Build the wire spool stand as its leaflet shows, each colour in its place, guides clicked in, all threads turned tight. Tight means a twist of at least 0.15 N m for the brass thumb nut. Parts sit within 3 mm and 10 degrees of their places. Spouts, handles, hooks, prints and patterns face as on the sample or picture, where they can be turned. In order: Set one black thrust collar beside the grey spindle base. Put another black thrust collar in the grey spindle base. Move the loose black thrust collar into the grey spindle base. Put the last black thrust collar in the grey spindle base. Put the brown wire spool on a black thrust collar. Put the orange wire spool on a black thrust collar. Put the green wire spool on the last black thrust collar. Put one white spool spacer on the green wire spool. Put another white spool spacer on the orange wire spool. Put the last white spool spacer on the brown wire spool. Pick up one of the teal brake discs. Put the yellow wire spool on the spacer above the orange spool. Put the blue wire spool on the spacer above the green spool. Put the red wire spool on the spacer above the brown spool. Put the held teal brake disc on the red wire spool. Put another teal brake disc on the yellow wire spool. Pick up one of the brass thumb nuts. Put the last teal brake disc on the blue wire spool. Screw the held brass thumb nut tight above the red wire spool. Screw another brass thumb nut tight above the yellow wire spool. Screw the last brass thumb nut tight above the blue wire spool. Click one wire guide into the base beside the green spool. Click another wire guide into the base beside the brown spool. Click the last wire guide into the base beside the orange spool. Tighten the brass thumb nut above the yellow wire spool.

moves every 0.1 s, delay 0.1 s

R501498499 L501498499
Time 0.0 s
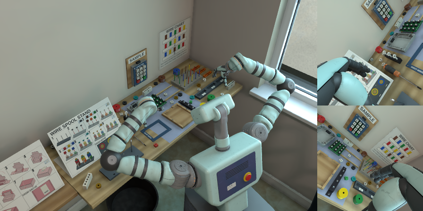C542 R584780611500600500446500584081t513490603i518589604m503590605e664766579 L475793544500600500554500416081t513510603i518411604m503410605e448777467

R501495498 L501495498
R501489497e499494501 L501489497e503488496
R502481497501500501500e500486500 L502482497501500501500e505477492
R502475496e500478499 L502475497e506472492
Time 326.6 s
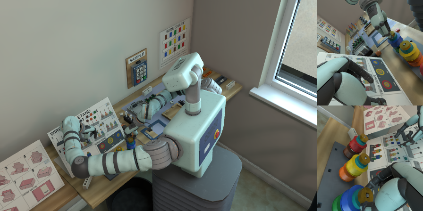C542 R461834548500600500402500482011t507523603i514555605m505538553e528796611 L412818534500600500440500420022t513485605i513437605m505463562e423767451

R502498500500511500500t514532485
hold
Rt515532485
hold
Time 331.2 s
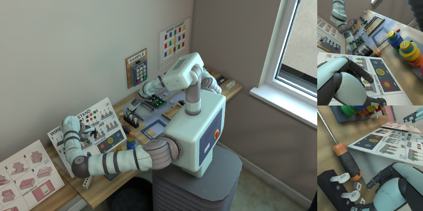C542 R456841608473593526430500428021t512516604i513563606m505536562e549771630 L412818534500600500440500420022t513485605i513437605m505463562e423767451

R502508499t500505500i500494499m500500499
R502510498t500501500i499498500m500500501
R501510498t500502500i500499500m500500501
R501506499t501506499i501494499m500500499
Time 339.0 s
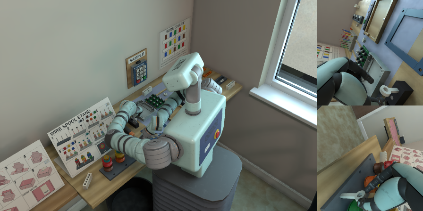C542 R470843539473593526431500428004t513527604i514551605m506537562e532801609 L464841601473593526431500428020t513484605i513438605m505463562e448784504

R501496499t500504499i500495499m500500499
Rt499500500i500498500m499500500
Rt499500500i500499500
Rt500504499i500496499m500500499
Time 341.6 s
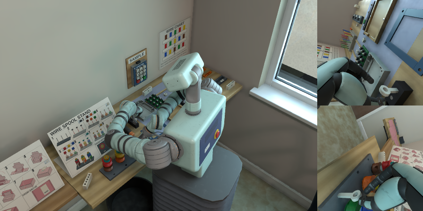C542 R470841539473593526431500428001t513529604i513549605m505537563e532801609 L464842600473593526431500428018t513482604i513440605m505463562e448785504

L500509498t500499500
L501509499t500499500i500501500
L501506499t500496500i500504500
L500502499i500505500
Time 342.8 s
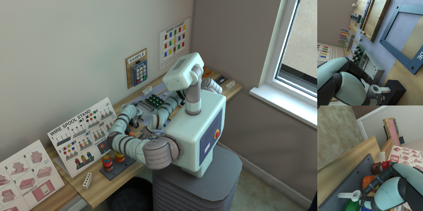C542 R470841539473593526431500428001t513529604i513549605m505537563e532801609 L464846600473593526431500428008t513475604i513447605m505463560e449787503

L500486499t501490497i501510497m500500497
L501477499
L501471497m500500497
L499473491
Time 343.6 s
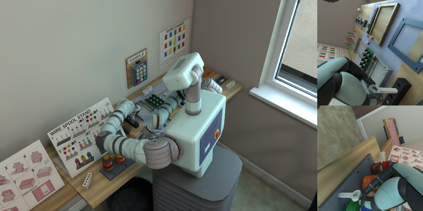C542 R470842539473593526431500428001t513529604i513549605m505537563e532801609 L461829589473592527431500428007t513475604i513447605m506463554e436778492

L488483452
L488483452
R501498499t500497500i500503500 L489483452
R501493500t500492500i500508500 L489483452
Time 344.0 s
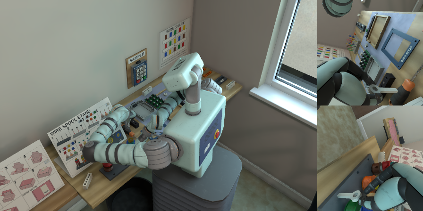C542 R470841539473593526431500428002t513529604i513550605m505537563e532801609 L456822568473592527431501428008t513475604i513447605m506462553e426774472

R500485501t500488500i500512500 L488483452
R499474505 L488483452499501500500
R497467512 L488484452
R494472524 L488483453499500500500
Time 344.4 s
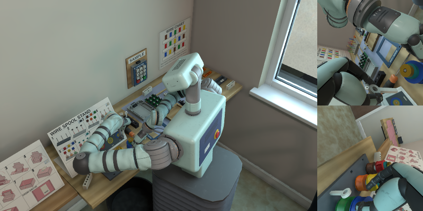C542 R469831542473593526431500428019t513518604i513561605m505537563e530795613 L450815547473592527430500428008t513475604i513447605m506462553e423766451

R491481536 L488483454
R489492545 L489485453
R488501549 L489487453
R487505551500501500500 L489496454
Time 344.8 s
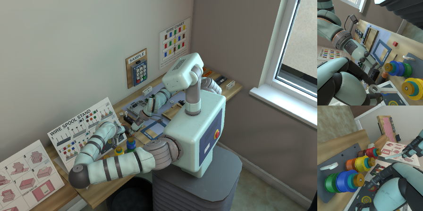C542 R464828561473593526431500428020t513517604i513562605m505537563e538783623 L445809526473592527430500428008t513475604i513447605m506462553e427757428

R487506551 L489508456
R487506550 L490523465
R487507551 L493536475
R487507551 L496544486
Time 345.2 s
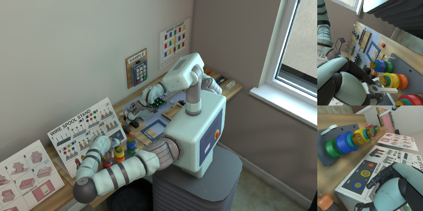C542 R457831583473593526430500428020t513517604i513562605m505537563e545775628 L441818510473593527430500428008t513475604i513447605m506462553e434756414

R487506551 L499547494
R487506551 L501544498
R488506548 L501538499
R490508540 L501526499
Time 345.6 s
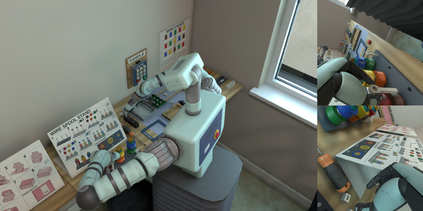C542 R451835606473593525430500428020t513517604i513562605m505537563e545770629 L440838509473593526430500428008t513475604i513447605m506462553e435768415

R493510531 L502515499
R496512517
R499511506 L501500500
R501506501
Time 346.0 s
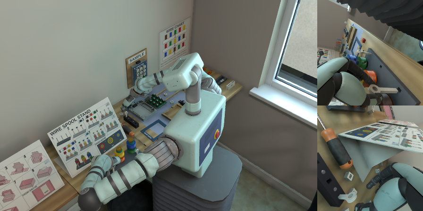C542 R449840615473593526430500428020t513517604i513562605m505537563e543774628 L440843509473593526430500428008t513475604i513447605m506462553e435771416

hold
R501499499
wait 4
L501499501
hold
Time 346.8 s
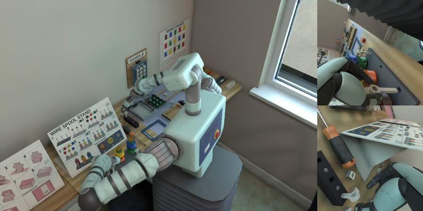C542 R449841615473593526430500428020t513517604i513562605m505537563e543774628 L440843509473593526430500428008t513475604i513447605m506462553e435771416

hold
hold
L501499499
L502501499
L502502499
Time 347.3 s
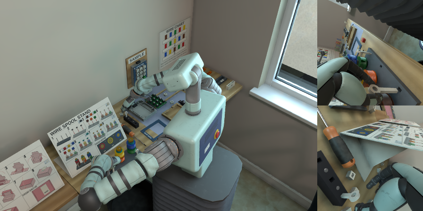C542 R449841615473593526430500428020t513517604i513562605m505537563e543774628 L440843509473593526430500428008t513475604i513447605m506462553e435771416

L502503499
L501504499
L501504499
L501503500
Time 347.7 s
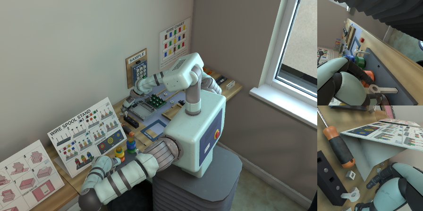C542 R449841615473593526430500428020t513517604i513562605m505537563e543774628 L441845509473593526430500428008t513475604i513447605m506462553e436773416

L500502500
L500502500
hold
hold
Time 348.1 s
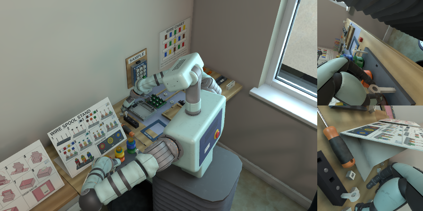C542 R449841615473593526430500428020t513517604i513562605m505537563e543774628 L440847509473593526430500428008t513475604i513447605m506462553e436774417

hold
Lt501495499i501505499
Lt500499500i500501500
Lt500501500i500499500
Lt500502500i500499500
Lt500502500i500498500
Lt500503500i500497500
Li500497500
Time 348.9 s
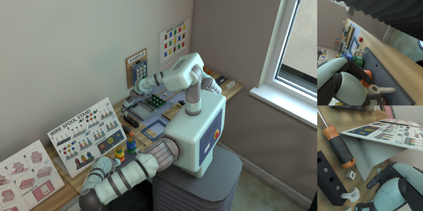C542 R449841615473593526430500428020t513517604i513562605m505537563e543774628 L440847509473593526430500428012t513478604i513445605m506462553e436774417

Li500497500m500501504
Lt500502500m500502506
Lm500501507
Li500499500m500500505
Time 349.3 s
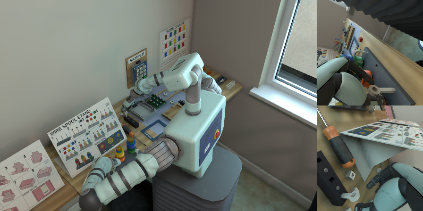C542 R449841615473593526430500428020t513517604i513562605m505537563e543774628 L440847509473593526430500428015t513480604i513441605m506464557e436774417

Lm500499504
L501497499m500500502
L501496499
L501494500t500495501i500506500
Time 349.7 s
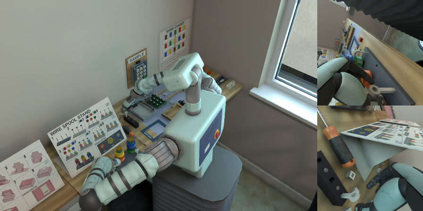C542 R449841615473593526430500428020t513517604i513562605m505537563e543774628 L440846509473593526430500428016t512481604i513440605m506464562e436773417

L501491500t500490500i501512500
L501489500t500493500i500508500
L501489500t501494499i501506499
L501492500t501492498i501508497m500500498
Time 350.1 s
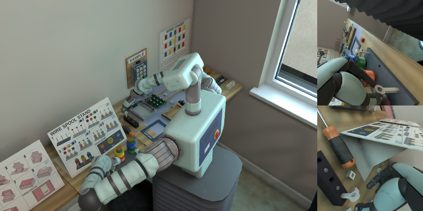C542 R449841615473593526430500428020t513517604i513562605m505537563e543774628 L440843509473593526430500428004t513473604i513449606m506464562e435771416

Lt501492498i501508497m500500497
L501498500t500502501i500499501m499500501
Li499495502
Lt500499500i500500501m500500501
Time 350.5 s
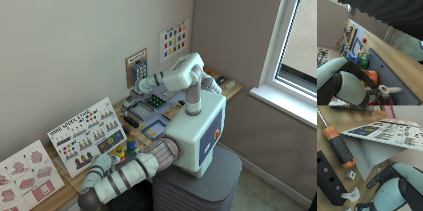C542 R449841615473593526430500428020t513517604i513562605m505537563e543774628 L440841509473593526430500428000t513469604i514454604m505464561e435770416

L501500500t499500500i499500500m500500501
L501502499t500491497i501509497m500500499
L501504499t499500501i500501501m500500501
L501505500t500498501i500502501
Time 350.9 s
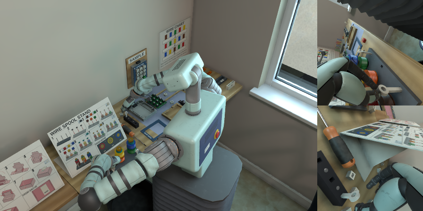C542 R449841615473593526430500428020t513517604i513562605m505537563e543774628 L440842509473593526430500428000t513467603i514456604m505464562e435771416

L501506499t501497499i501503498
L500507499m500500499
L500507499m500500498
hold
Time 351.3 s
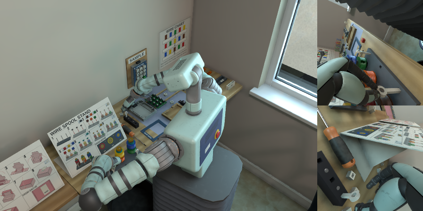C542 R449841615473593526430500428020t513517604i513562605m505537563e543774628 L441843509473592527430500428000t511468604i514454605m505464562e436772416

L499506499m500500498
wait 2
L500503499i501505499
L500499499t502499500i500501500m500500501
L499495500t502502501i499498501m500500502
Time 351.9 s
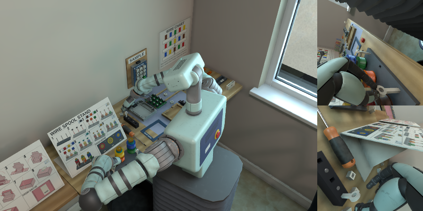C542 R449841615473593526430500428020t513517604i513562605m505537563e543774628 L441843509473593526430500428000t511468603i514454605m505464560e435772416

L500492499t501504501i499497500
Li499496500m500500502
hold
Li500499500
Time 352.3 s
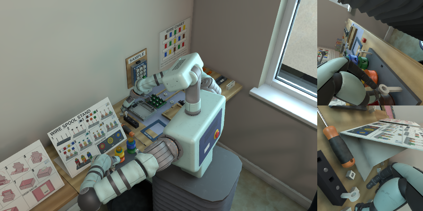C542 R449841615473593526430500428020t513517604i513562605m505537563e543774628 L440842509473593526430500428001t512471604i513451605m505464562e435770416

L501498500
Rt500502500i499498500
R501501499t500505499i500496499m500500499
R502504499t500501500i500498500m500500499
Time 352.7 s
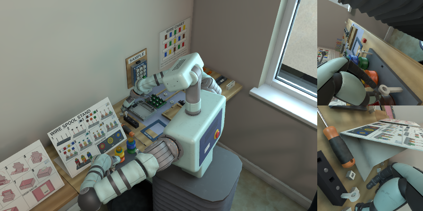C542 R449841615473593526430500428017t513519604i513560605m505537562e543774628 L440841509473593526430500428001t512471604i513451605m505464563e435770416

R502507500m499500500
R502508500m500500501
R501507500 L501499500
R501506499t500502500i500497500
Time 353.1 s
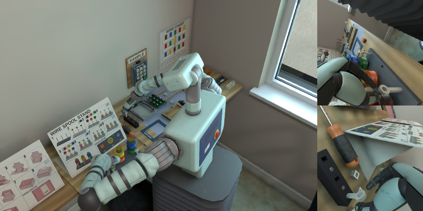C542 R449845615473593526430500428017t513518604i513560605m505536563e543777627 L440841509473593526430500428001t512471604i513451605m505464563e435770416

R501503499t500505500i500495500
R501501499i500495500
Rt500504500i500495500
Rt500504500i500495500
